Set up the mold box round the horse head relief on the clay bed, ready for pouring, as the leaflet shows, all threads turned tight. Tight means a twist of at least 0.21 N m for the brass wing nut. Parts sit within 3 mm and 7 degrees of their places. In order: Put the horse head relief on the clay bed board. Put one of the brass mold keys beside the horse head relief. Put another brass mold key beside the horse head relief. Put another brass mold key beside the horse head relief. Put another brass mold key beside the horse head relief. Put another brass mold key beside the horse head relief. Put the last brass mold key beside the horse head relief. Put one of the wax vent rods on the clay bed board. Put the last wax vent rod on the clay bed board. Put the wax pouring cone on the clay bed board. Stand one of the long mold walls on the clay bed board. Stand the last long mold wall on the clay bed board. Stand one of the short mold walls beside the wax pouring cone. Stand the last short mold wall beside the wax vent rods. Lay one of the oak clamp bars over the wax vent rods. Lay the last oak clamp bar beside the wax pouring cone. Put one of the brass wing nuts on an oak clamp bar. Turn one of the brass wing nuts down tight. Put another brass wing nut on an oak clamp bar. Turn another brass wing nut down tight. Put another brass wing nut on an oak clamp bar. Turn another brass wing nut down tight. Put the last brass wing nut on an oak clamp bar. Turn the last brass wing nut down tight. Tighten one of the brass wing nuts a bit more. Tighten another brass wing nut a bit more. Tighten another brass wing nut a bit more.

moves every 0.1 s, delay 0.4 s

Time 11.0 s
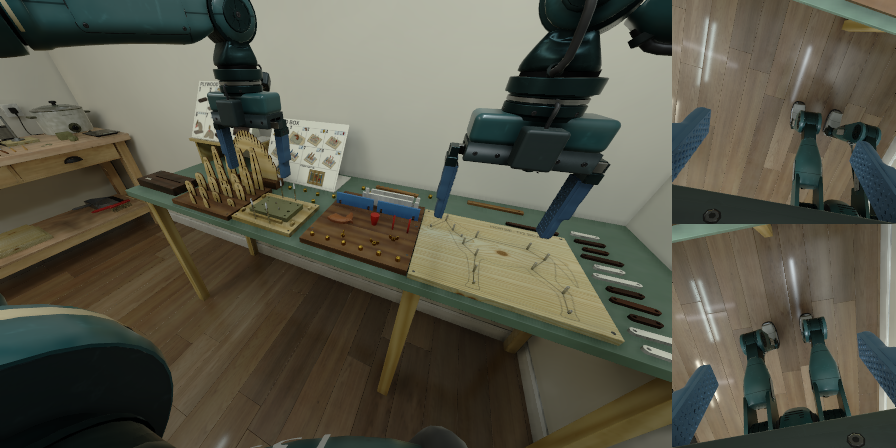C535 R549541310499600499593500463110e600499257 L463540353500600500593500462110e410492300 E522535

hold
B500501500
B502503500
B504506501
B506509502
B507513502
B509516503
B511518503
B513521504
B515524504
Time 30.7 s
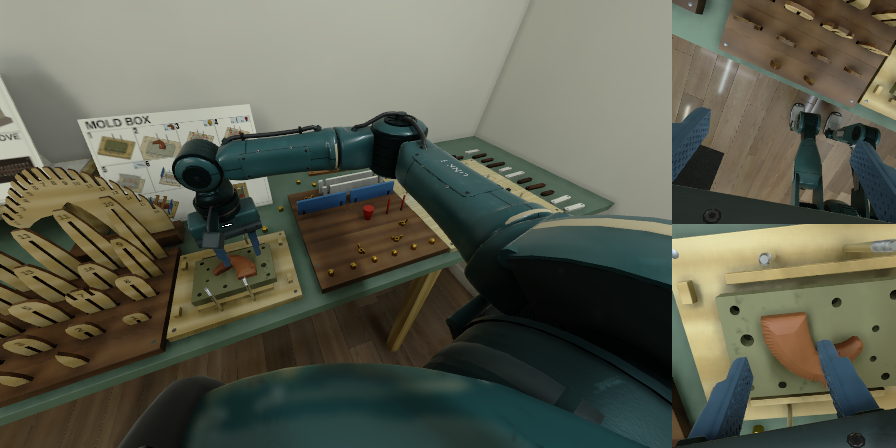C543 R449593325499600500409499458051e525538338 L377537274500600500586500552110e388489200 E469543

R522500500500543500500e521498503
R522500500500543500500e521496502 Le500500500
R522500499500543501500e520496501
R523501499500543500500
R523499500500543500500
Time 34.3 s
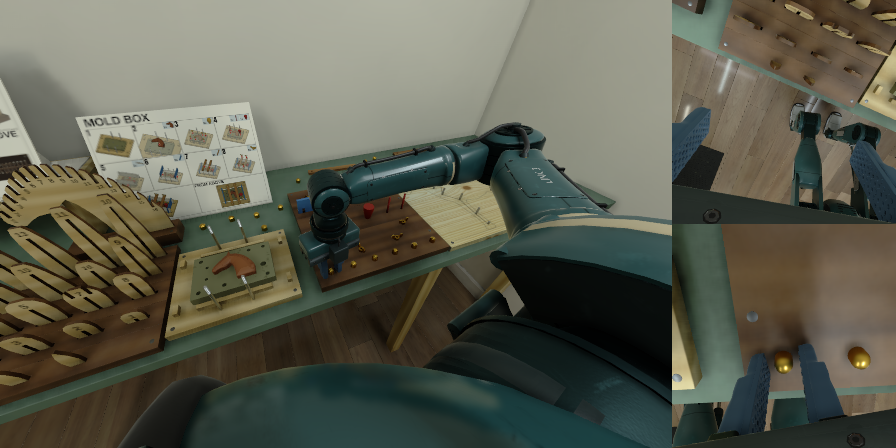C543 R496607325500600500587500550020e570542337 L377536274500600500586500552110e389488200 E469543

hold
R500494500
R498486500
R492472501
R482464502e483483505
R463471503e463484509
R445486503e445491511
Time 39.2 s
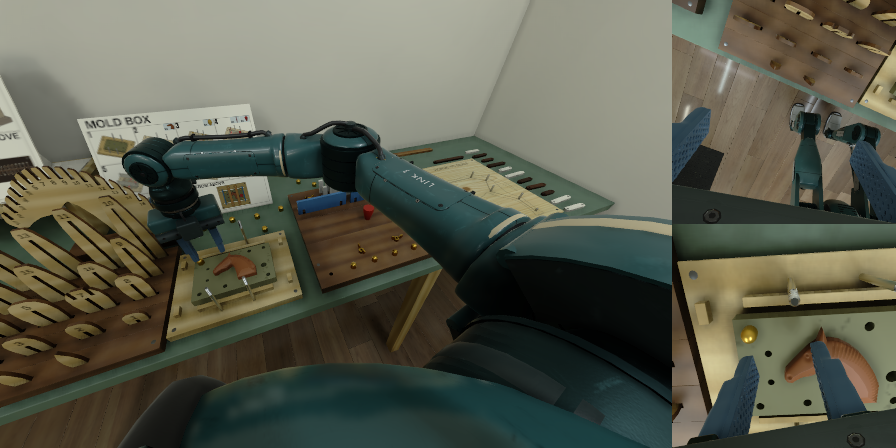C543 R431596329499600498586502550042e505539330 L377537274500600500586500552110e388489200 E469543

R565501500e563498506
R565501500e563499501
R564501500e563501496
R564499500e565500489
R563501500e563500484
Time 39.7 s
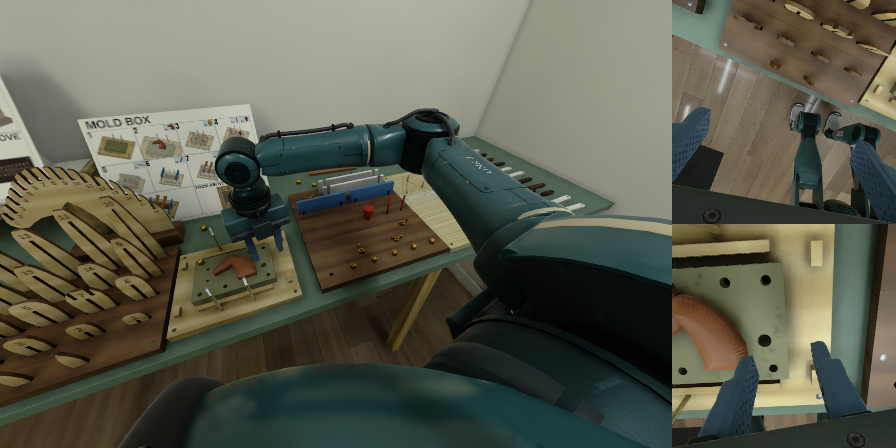C543 R465596329499600500586501550042e537538341 L377537274500600500586500552110e388489200 E469543

R561503500500500499500e560502479
R548507500e548504480
R530516500e529505486
R513518500
R504510500
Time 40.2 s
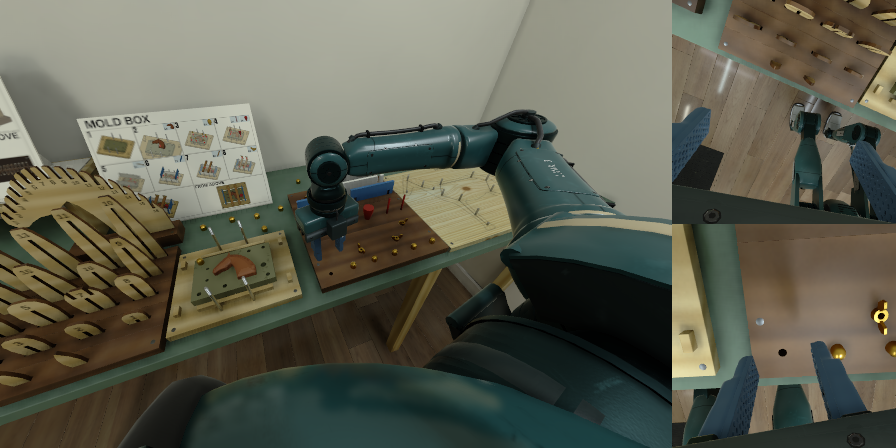C543 R498595329499600500587501550042e570538337 L377537274500600500586500552110e388489200 E469543

hold
hold
hold
R500507501500500500494
R500514501
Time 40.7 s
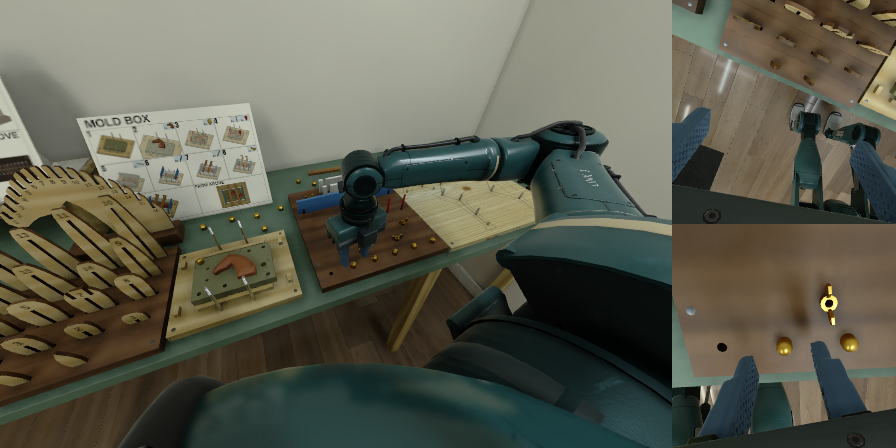C543 R509601329500600500586500550042e585539330 L377536274500600500586500552110e389488200 E469543

R500517501
R500514500
R500508500
hold
hold
R500500500500500500464
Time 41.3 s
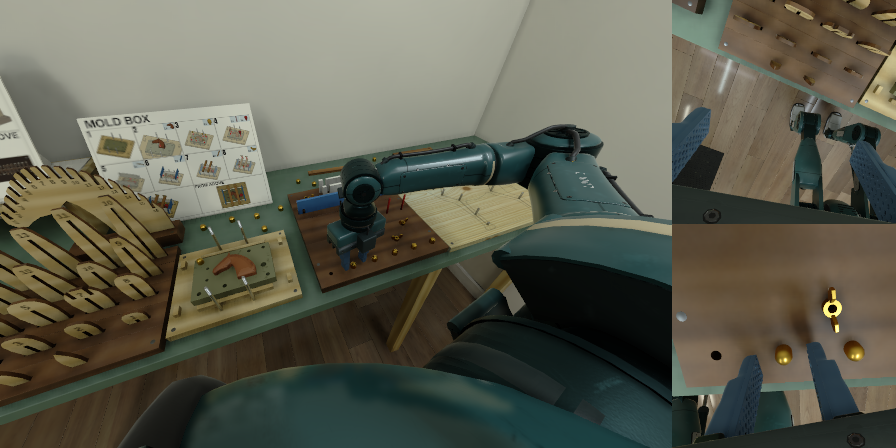C543 R509605330500600500587500550036e584541331 L377536274500600500586500552110e389488200 E469543

hold
hold
hold
hold
hold
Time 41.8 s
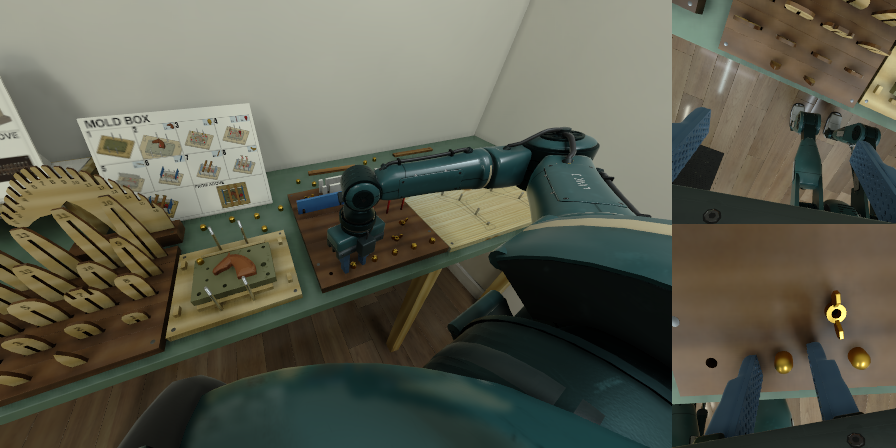C543 R509607330500600500586500550036e584542331 L377536274500600500586500552110e389488200 E469543

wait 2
R500494500
R499486500
R493473499
R485465496
R467472492
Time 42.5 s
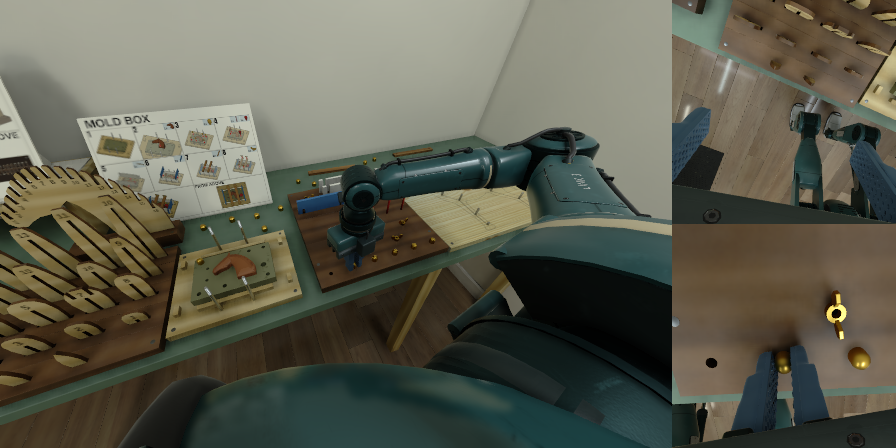C543 R509607330500600500586500550012e584542331 L377536274500600500586500552110e389488200 E469543

R450485488e448492522
R441495486e438494521
R440498485e436497515
R440500484e437499509
R439501485e437500503
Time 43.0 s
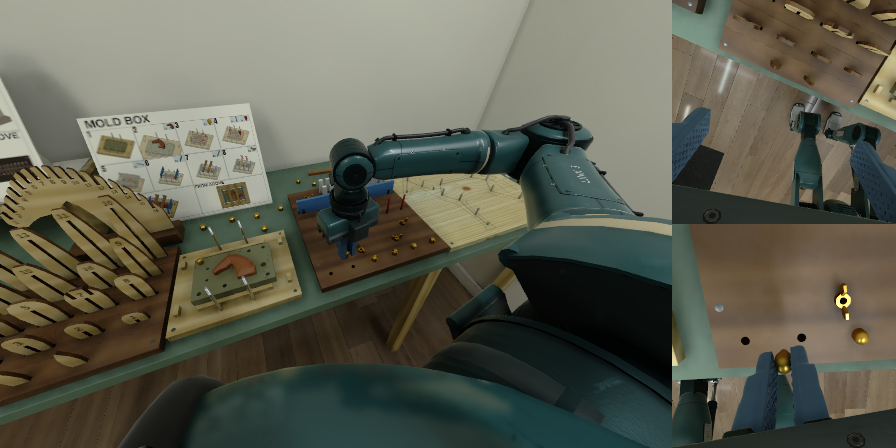C543 R504596329499600500587500550012e578538334 L377536274500600500586500552110e389488200 E469543

R439501485500500501500e437500497
R439500485e440499492
R439500485
R439500485
R440501486
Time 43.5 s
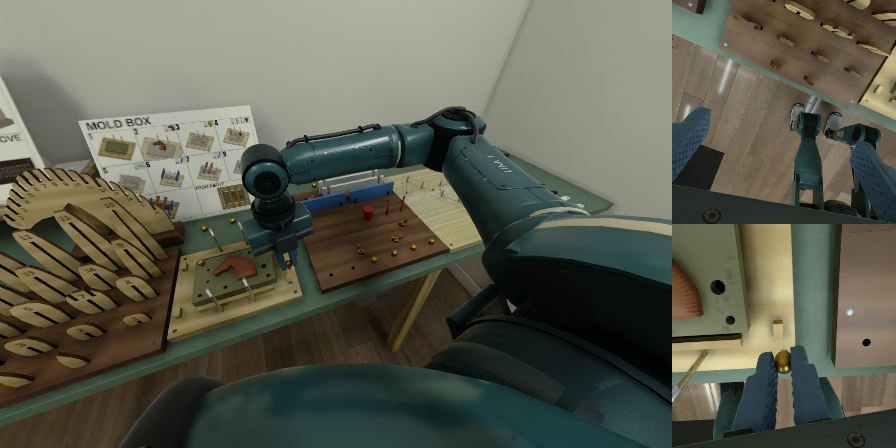C543 R471594320500600499586500550012e543537341 L377538274500600500585500552110e388489200 E469543

R446503487
R461510491
R478517496500500501500
R492514500
hold
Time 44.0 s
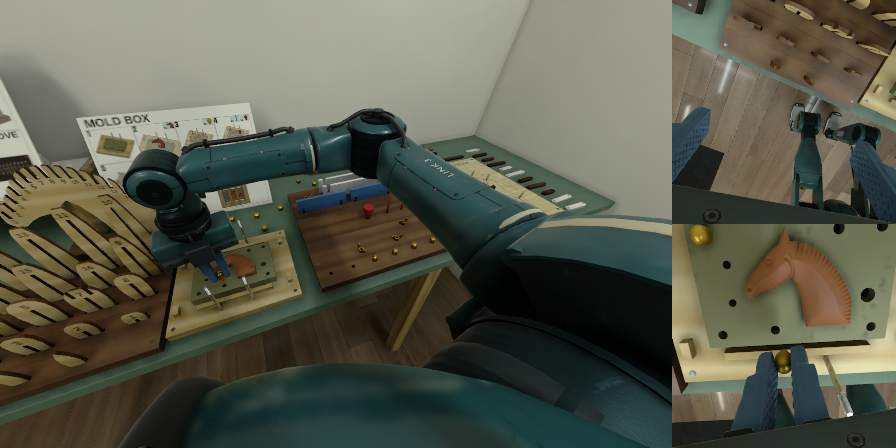C543 R439593311500600499586500550012e512537333 L377536274500600500586500552110e389488200 E469543

hold
hold
R500503501
R501506501
R501506500
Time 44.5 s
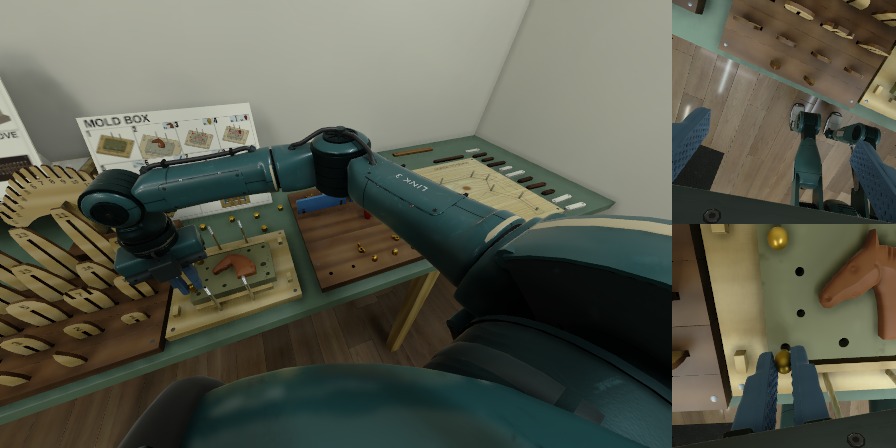C543 R428598308500600499586501550012e502540327 L377536274500600500586500552110e389488200 E469543

R500504500e500498500
R500504500
R500504500
R500505500
R500506500
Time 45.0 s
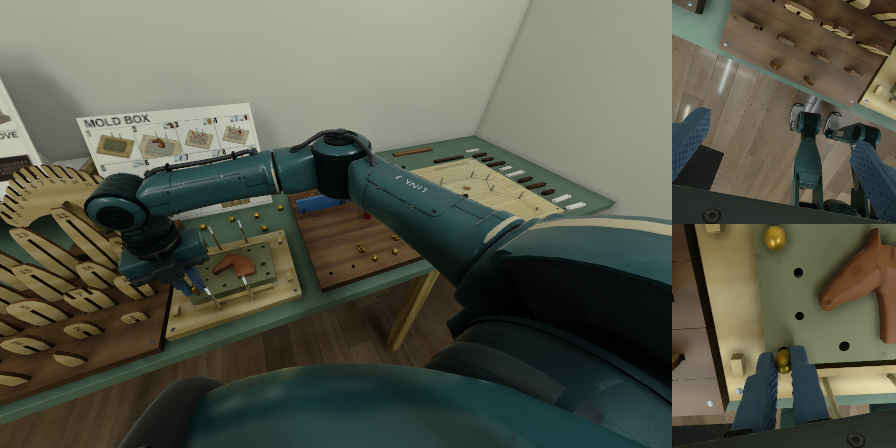C543 R428600309500600499586501550012e502541328 L377536274500600500586500552110e389488200 E469543

R500505500
R500504500
R500502500
hold
hold
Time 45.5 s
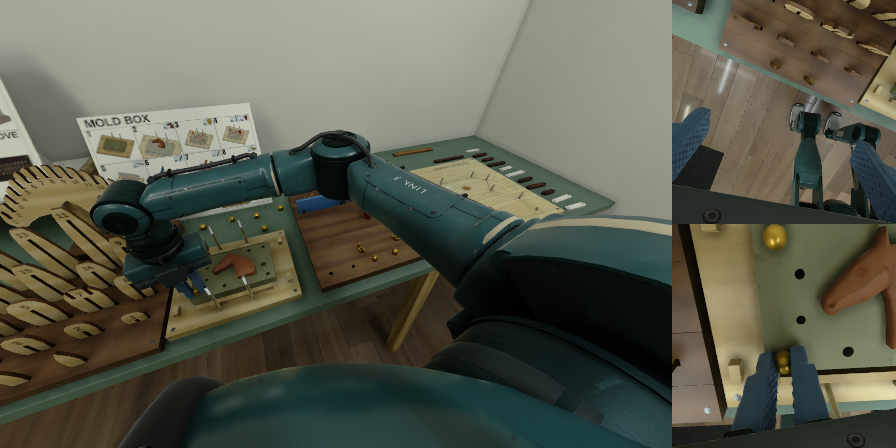C543 R428603309500600499587501550012e502541327 L377536274500600500586500552110e389488200 E469543

R500501500500500500512
hold
R500501500
hold
R500496500
R500489500
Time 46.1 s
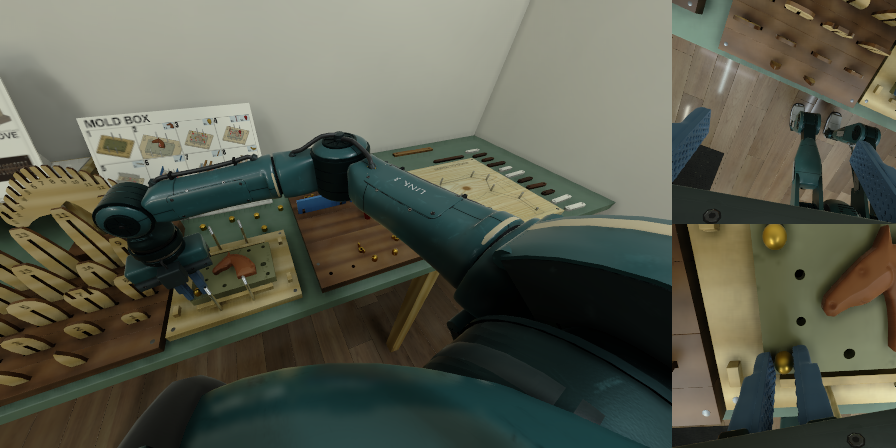C543 R428603309500600499587501550020e502542327 L377536274500600500586500552110e389488200 E469543

R505479501
R515470504
R530472508500500500518
R548485513e544491523
R559496516e555495524
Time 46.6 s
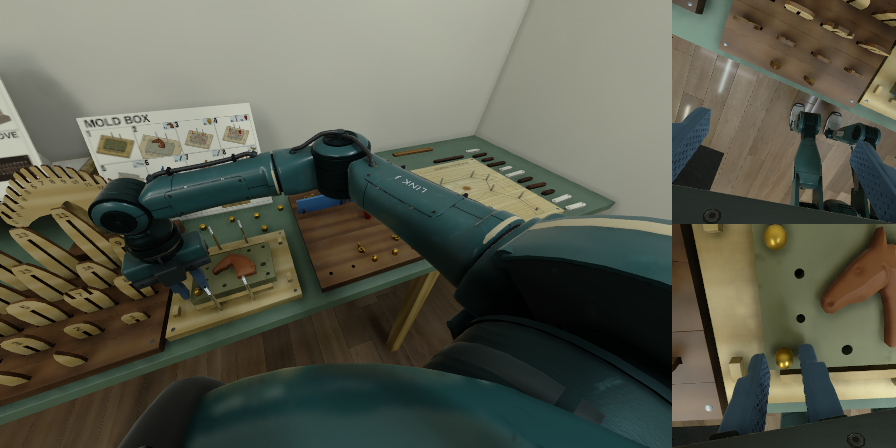C543 R428600309499600499586501550024e502541328 L377536274500600500586500552110e389488200 E469543

R563500517e561499521
R563501516e561501515
R563501516e564501510
R563501516e565499504
R563500517
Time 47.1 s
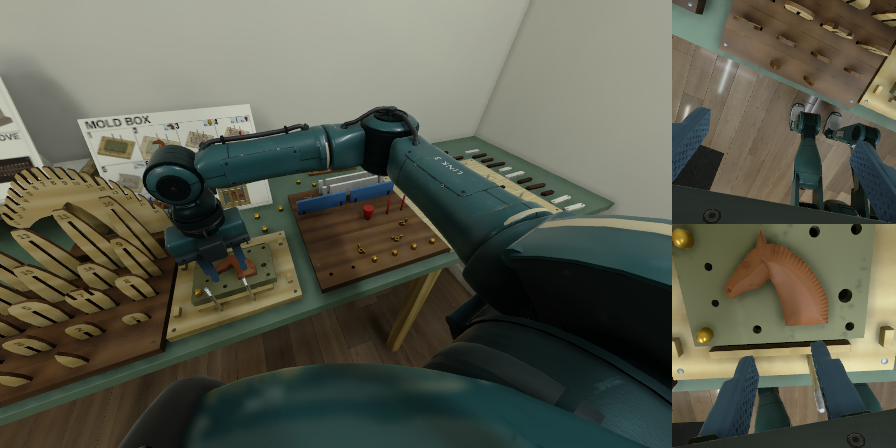C543 R446592314499600499586501550042e520536337 L377537274500600500586500552110e388489200 E469543

R563501517
R563501516
R563501516
R563500516
R559504516
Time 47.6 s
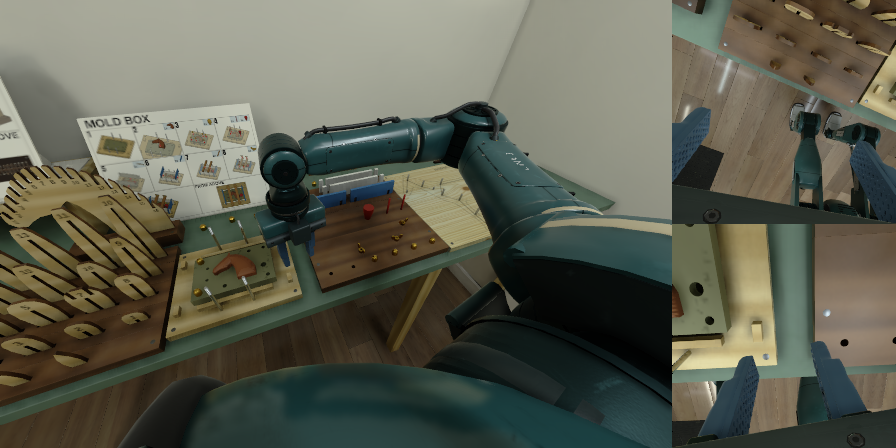C543 R479592323499600500586501550042e554536341 L377537274500600500586499552110e389489200 E469543

R552510514
R537517510
R521522505
R508520502500500499500
R502511500
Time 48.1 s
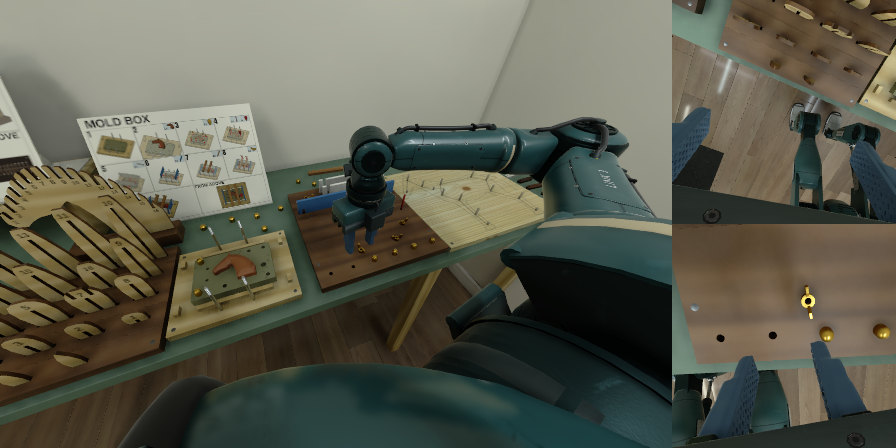C543 R514593332499600500586501550042e588538329 L377536274500600500586500552110e388489200 E469543

hold
R500500500
hold
R500504501500500500494
R500511501
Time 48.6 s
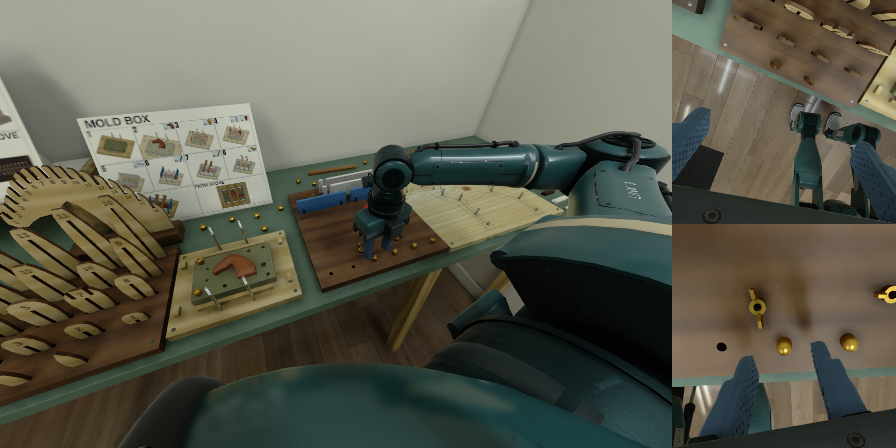C543 R522601334499600500586501550042e597540322 L377537274500600500586500552110e389489200 E469543

R500515501
R499515501
R500511500e498498502
Re498497501
hold
hold
